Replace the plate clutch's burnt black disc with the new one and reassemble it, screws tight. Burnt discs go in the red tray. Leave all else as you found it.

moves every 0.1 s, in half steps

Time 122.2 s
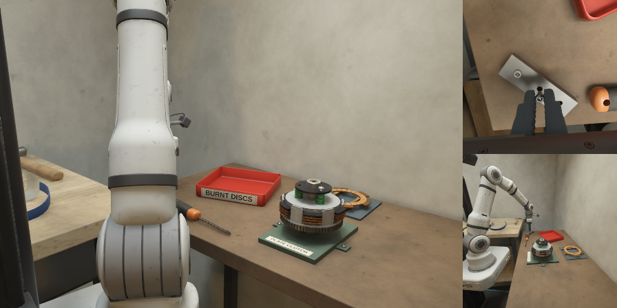C516 R455588488500600500576500435009e466478411

R500518500
R500514500
R500512500
hold
hold
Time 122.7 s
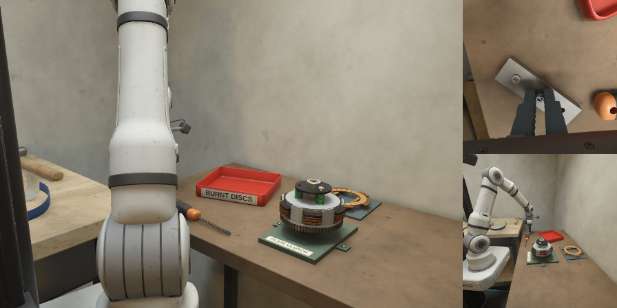C516 R455591488500600500576500435009e466479413

hold
R500504500
R500506500
hold
R500502500500500500510
hold
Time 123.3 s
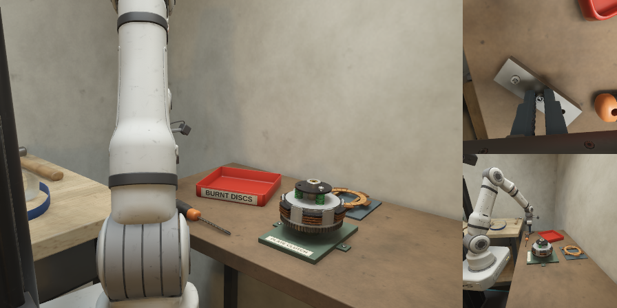C516 R455592488500600500576500435011e466479413

R500500500
hold
hold
hold
R502482499
R505464497500498500500
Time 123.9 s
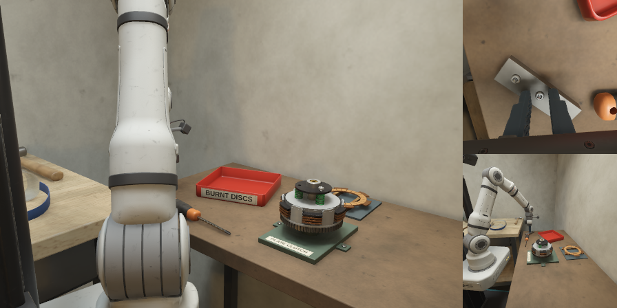C516 R455590488500600500576500435019e466479413

R524442485500492500500
R545436474500486500500
R569442459500478500500
R584456449500472500500
R593466446500468500500
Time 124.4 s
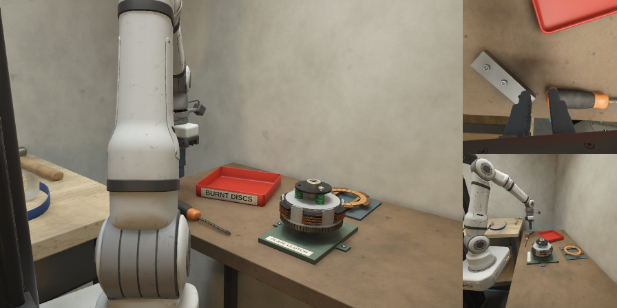C516 R470577479499600500586501449019e471473399

R597470444500468500500
R597472444499468498500
R596472442499468498500
R596472442499468498500
R596472442499470498500
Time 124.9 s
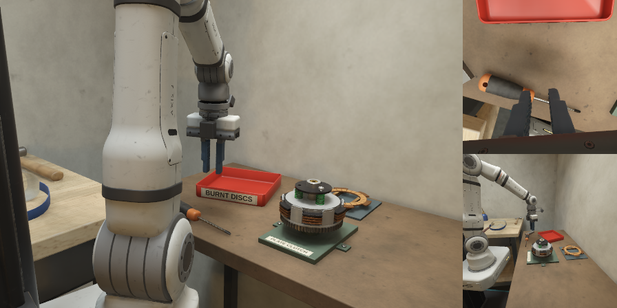C516 R493570464499600500597501474019e475470384

R597472444499470498500
R597472444499468498500
R598472445500468500500
R597472444499468498500
R600472445501468497500
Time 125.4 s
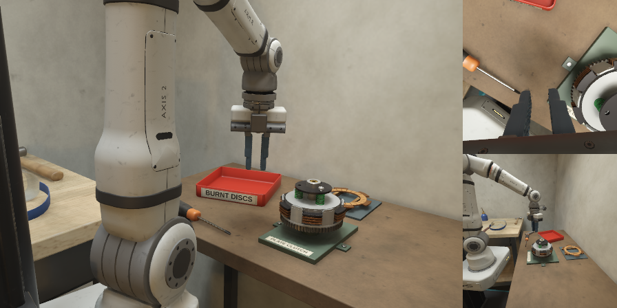C516 R514564451499600500600501498019e475469375

R599474443501468497500
R599476443499468498500
R597480444499468498500
R593494448499470498500
R584512453499474498500
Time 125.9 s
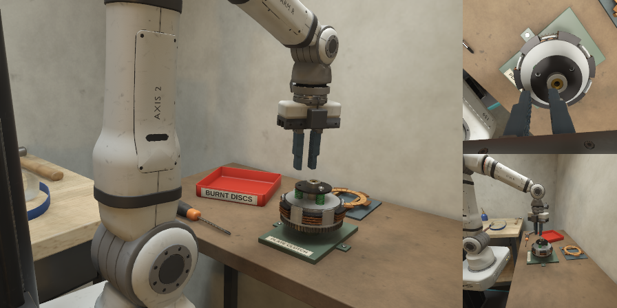C516 R540559435499600501596501527019e477469374

R557530467499482498500
R532542483499490498500
R509540495
R504530500
R500516500
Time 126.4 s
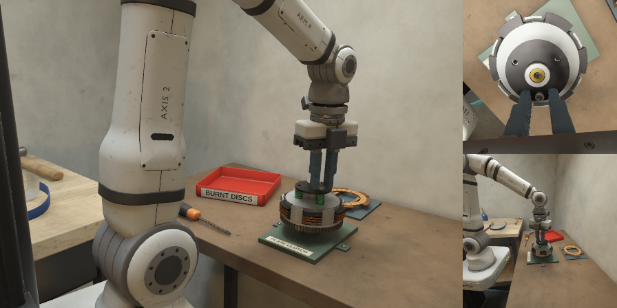C516 R546567432500600500594500534019e481470378

hold
hold
R500500500
R500500500500500500480
hold
hold
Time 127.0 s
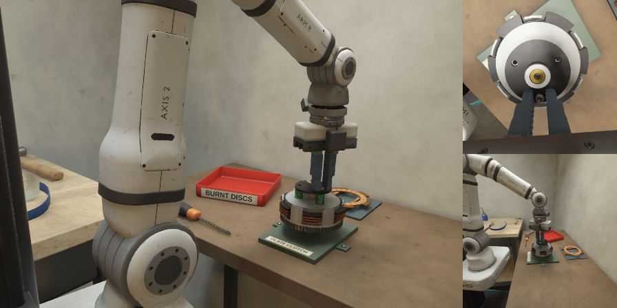C516 R546568432500600500594500534010e482470378

hold
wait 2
R500498500
R500496500
R500494500
hold
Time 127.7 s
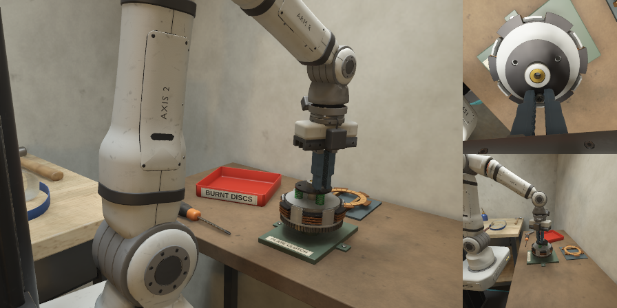C516 R546567432500600500594500534009e481470378

hold
hold
R500488500
R498474501
R494456506
R483450516
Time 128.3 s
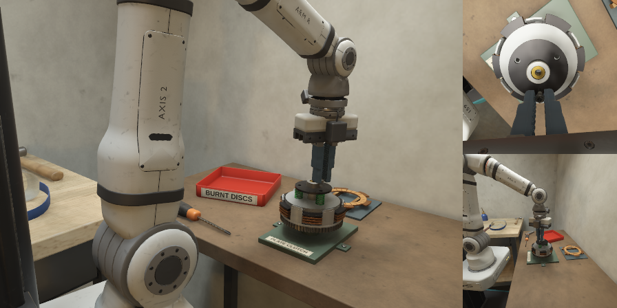C516 R545562433500600500594500533009e480469377

R463460540
R440482562
R424504579
R417516583
R410524578
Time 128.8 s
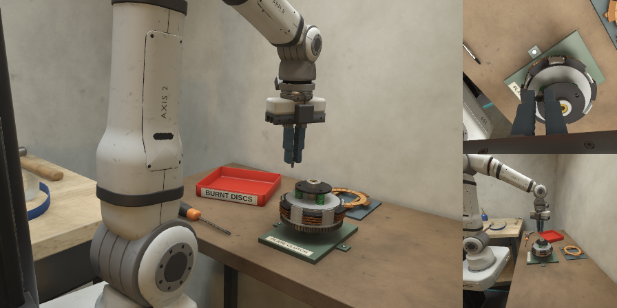C516 R531559448501600500594500533009e478469378

R403526570
R398528559
R394528552
R391528547
R388528542
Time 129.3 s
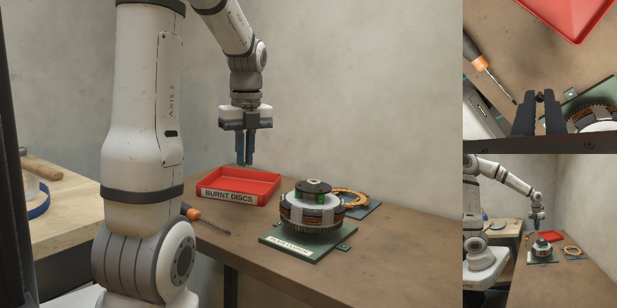C516 R506565463501600500594499534009e477470383

R387528538
R386528536
R385528534
R385528534
R386530534
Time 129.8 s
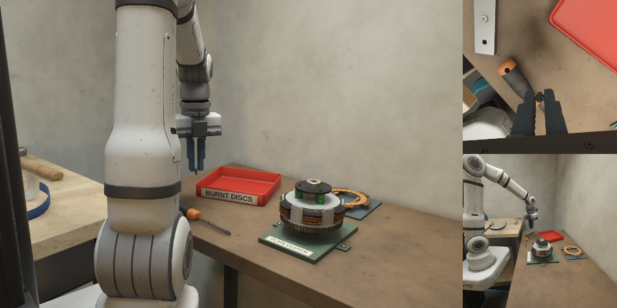C516 R478572472501600500594499534009e474471390

R391534533
R404544529
R422554524
R451552515
R478542505
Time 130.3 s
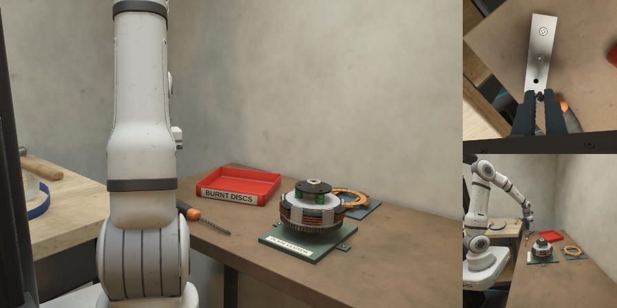C516 R457583479500600500594499534009e468474402

R496524500
hold
hold
hold
R500508500
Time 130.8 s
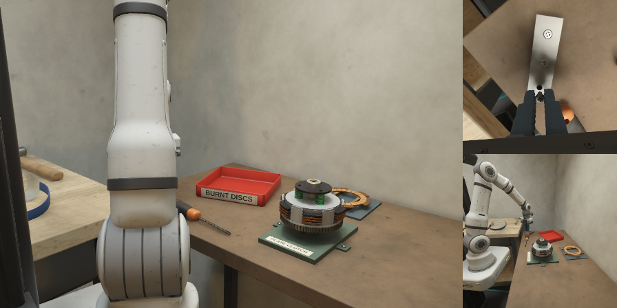C516 R456586479500600501594500534009e468475403

R498518501
R498522501
R500518500
R502514499
R500512500
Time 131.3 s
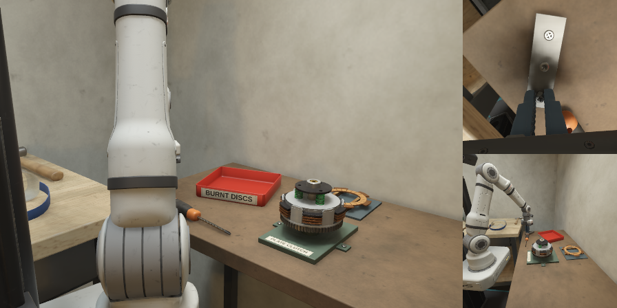C516 R456590479500600501594500534009e467476406

hold
R500502500
hold
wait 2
R500502500
R500506500
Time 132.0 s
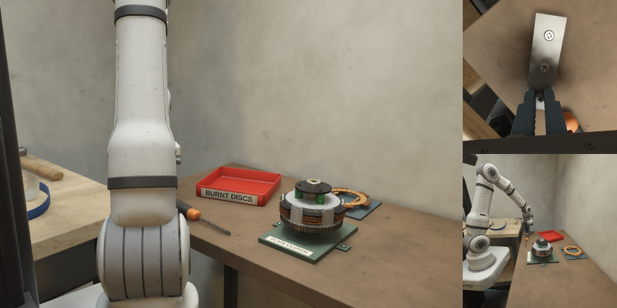C516 R456591479500600501594500534009e467476406

hold
R500502500500500500510
hold
hold
hold
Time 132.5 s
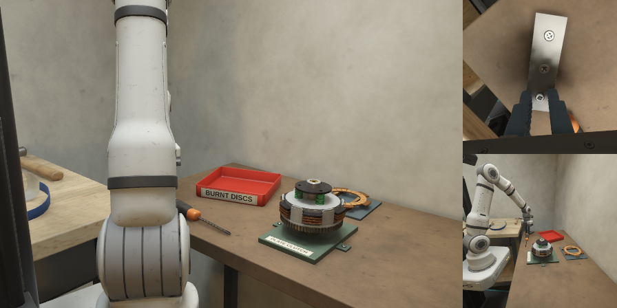C516 R456592479500600501594500534019e467476407

hold
hold
R500482500
R504464498500504500522
R517444493500518500500
R534438484498536501500
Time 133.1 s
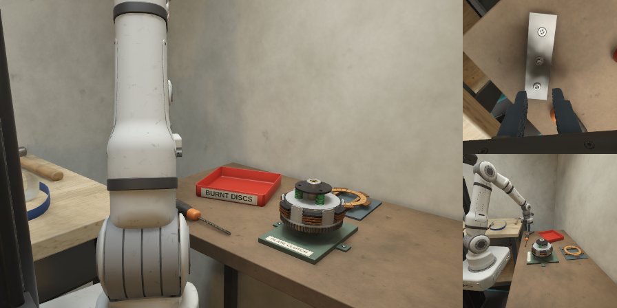C516 R458584478500600501596500526032e468474403

R553444476498554501500
R567458469500568500500
R573472468499576498500
R575476467500578500500
R575480467498578501500
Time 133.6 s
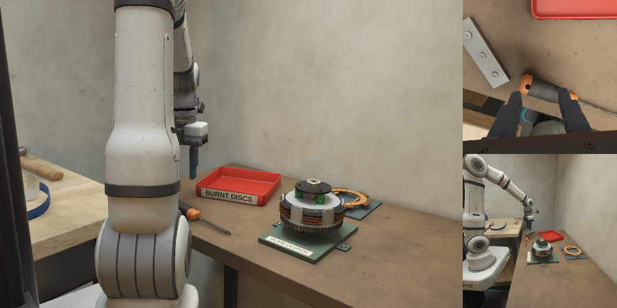C516 R475575470499600501594501467041e473471390

R575478467498576501500
R575478467499576498500
R575478467499576498500
R575478467499578498500
R576478468500578500500
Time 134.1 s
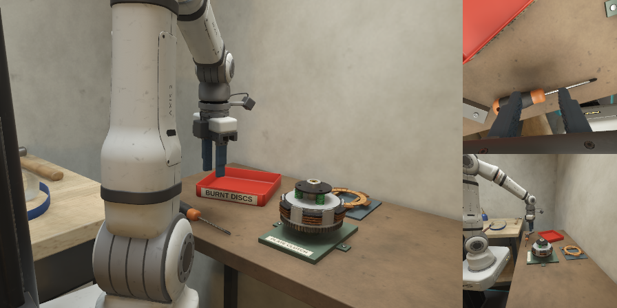C516 R492570463499600500559501419041e475470381

R575480467499576498500
R575478467499576498500
R575478467499576498500
R575478467500576500500
R575478467498576501500
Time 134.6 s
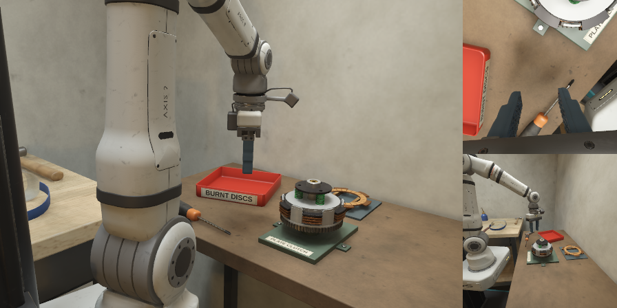C516 R512565453500600501490501401041e475469376

R574478469498578501500
R575478467497578499500
R575478467499576498500
R575478467499576498500
R575482467500576500500
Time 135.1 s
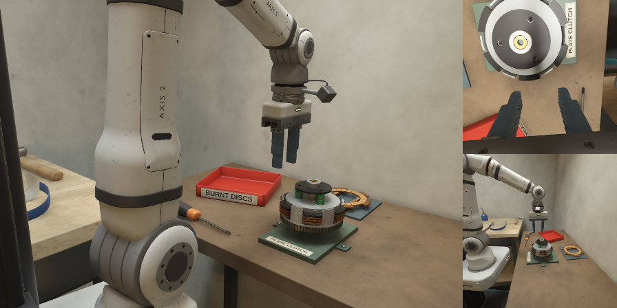C516 R529560445499600500435500424041e477469376

R573492468500576500500
R567506469499570498500
R550526478499550498500
R529542487499530498500
R511546494
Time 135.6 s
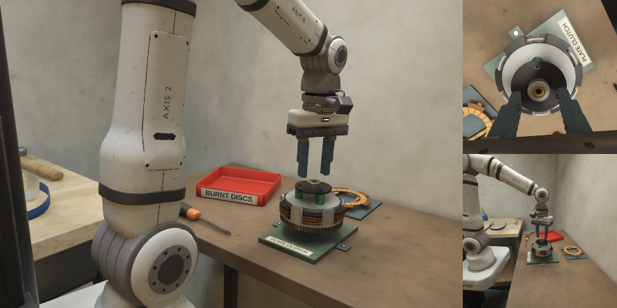C516 R543564439500600500406500466041e481470379

R502536499500504500500
R500520500500500500500
R500506500500500500460
R500500500500500500460
R500498500500500500460
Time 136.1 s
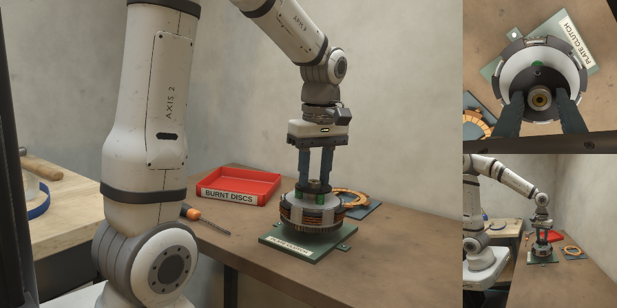C516 R543568439500600500406500467032e483470380

R500500500500500500463
hold
hold
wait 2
R500488500
R501474497
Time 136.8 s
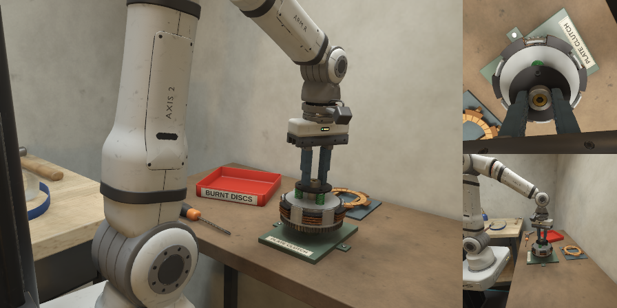C516 R543567439499600500406500467026e483470380

R505458488
R514450475
R528460446
R540480422
R544508408
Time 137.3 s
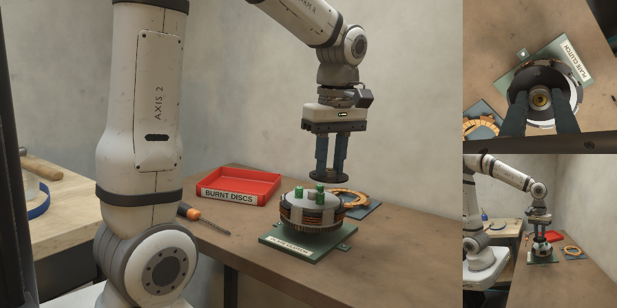C516 R548559429499600501406500467026e479469375

R544528408
R539554420
R534576432
R525592446
R521598455
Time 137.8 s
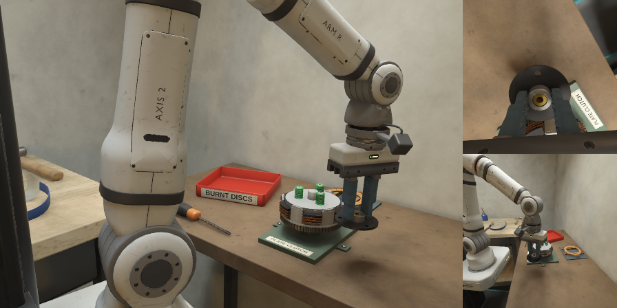C516 R557575409499600501406499467026e484470376

R514596467
R508588477
R503568489
R502546495
R502528499
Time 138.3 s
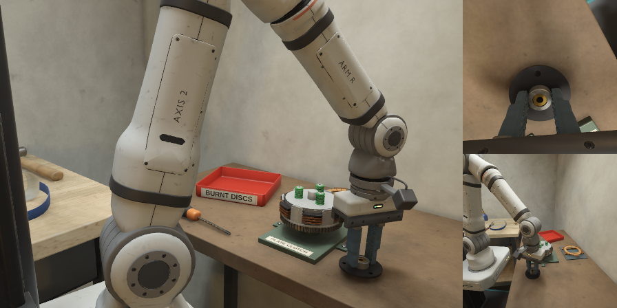C516 R559593405499600500406499467026e495472379

R500518500
R500510500
R497504499500500500514
hold
hold
